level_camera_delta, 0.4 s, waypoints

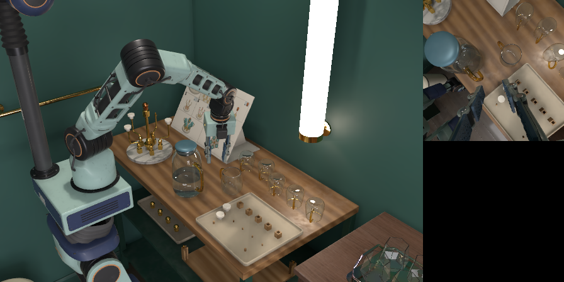R 3 871 1386, -7 97 24, 98 3 19, 42. Base. Camera 1894, -1 51 86, 100 2 0

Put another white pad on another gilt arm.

R534623469502495498500
